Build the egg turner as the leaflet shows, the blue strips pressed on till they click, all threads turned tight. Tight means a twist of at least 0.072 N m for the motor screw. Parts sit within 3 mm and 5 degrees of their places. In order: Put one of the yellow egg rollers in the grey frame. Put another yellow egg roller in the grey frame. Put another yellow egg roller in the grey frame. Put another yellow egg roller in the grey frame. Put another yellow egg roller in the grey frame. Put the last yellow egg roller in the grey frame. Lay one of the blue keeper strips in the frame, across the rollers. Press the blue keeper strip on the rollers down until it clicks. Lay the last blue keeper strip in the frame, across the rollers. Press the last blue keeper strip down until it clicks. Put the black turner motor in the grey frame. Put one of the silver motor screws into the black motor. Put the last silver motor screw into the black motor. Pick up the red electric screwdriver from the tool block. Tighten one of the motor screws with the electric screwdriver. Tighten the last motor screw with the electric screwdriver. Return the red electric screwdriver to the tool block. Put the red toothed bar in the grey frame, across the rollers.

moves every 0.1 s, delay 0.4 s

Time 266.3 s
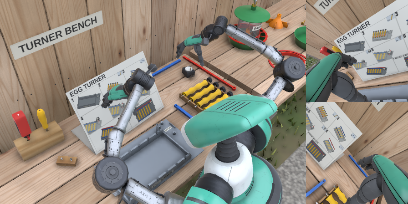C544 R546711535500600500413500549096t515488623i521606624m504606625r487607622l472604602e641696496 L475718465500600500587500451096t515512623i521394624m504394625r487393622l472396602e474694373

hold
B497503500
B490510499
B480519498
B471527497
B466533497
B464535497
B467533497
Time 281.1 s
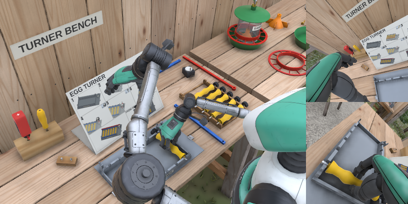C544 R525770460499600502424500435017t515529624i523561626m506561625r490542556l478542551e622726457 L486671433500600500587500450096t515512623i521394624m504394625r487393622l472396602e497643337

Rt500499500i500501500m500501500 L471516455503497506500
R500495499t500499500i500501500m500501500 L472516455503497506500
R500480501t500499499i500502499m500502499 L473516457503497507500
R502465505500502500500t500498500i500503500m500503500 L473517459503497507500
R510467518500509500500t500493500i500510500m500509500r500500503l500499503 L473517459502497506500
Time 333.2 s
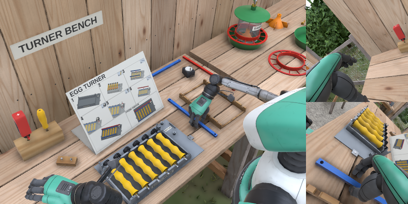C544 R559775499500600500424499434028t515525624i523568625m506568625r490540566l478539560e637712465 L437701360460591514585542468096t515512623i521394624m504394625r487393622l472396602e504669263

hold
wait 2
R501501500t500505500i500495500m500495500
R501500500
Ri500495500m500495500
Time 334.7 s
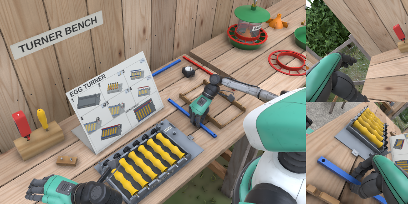C544 R560775499500600500425500434011t515531625i524557626m506557626r490540566l478539560e637712465 L437701360460591514585542468096t515512623i521394624m504394625r487393622l472396602e504669263

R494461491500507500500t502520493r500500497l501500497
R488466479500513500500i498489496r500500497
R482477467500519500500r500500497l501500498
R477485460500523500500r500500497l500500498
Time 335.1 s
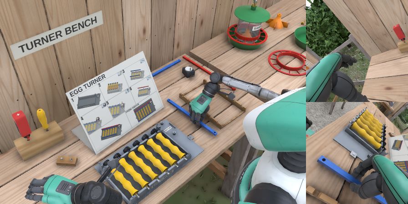C544 R559770499500600500424500434009t515534624i524557625m506558625r490540564l479539558e638711465 L437701360460591514585542468096t515512623i521394624m504394625r487393622l472396602e504670263

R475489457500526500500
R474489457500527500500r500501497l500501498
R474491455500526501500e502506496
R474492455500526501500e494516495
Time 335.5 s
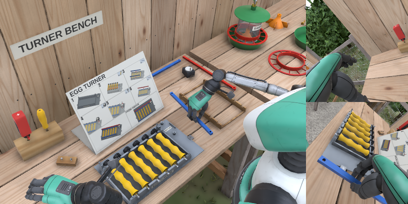C544 R552758486500600500410500457009t515534624i523557625m506557625r490540560l479539554e648705465 L437701360460591514585542468096t515512623i521394624m504394625r487393622l472396602e504669263

R474493455500526501500r500501499l500501499e485526493
R474493456500527501500e475535488
R473495455500527501500e465544482
R473496455500527501500r499501499l500501499
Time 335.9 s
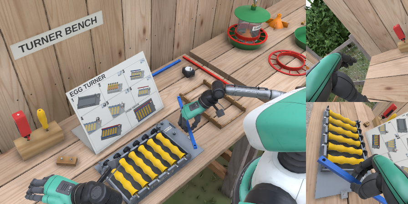C544 R541754466501600500400501494009t515534624i523557625m506557625r490540558l479540552e649707463 L437701360460591514585542468096t515512623i521394624m504394625r487393622l472396602e504670263

R473497456500527500500
R474497456501526500500
R474499456501526500500m499490495r500502499
R476503458501525500500
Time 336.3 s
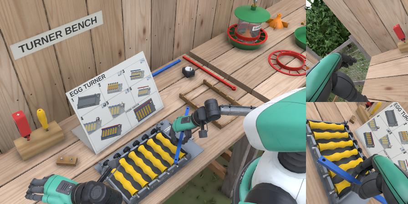C544 R530752447500600500406500533009t515534624i523557625m506557625r490541557l478541552e634725455 L437701360460591514585542468096t515512623i521394624m504394625r487393622l472396602e504670263

R482514467501519500500
R488523479500512500500
R495518491
hold
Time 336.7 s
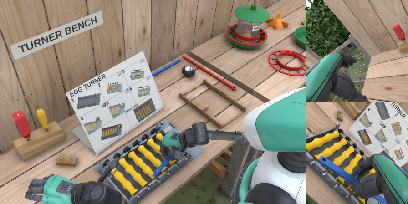C544 R520752430500600500423500563009t515534624i523557625m506557625r490543556l478542551e616736444 L437701360460591514585542468096t515512623i521394624m504394625r487393622l472396602e504670263

hold
hold
R495498497
R490497493501500501500
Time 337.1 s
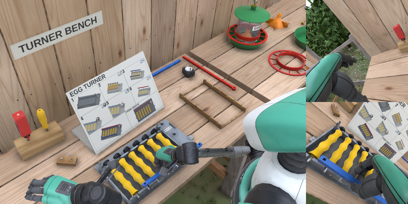C544 R516759422500600500433500575009t515534624i523557625m506557625r490543556l478542551e607741434 L437701360460591514585542468096t515512623i521394624m504394625r487393622l472396602e504670263

R487498492
R487500492
R486500491
R486501491
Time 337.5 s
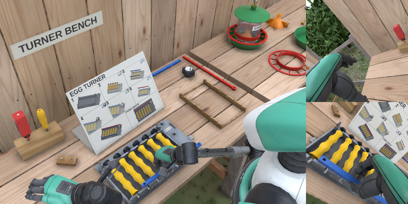C544 R514759421499600500433499574009t515534624i523557625m506557625r490543556l478542551e605741433 L437701360460591514585542468096t515512623i521394624m504394625r487393622l472396602e504670263

R486501491
R488501492500500501500
R492500495
hold
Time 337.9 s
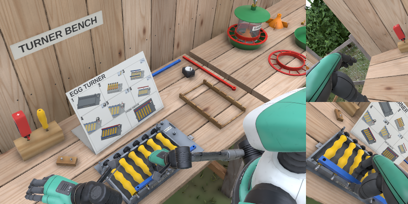C544 R508759418499600501433499575009t515534624i523557625m506557625r490543556l478542551e600741430 L437701360460591514585542468096t515512623i521394624m504394625r487393622l472396602e504670263

hold
R501500500
hold
hold
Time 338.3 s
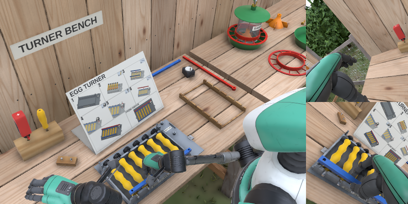C544 R504759415499600501433499575009t515534624i523557625m506557625r490543556l478542551e596741428 L437701360460591514585542468096t515512623i521394624m504394625r487393622l472396602e504670263

R501505499502500499500e499499503
R501510498504499499500
hold
R500502499
hold
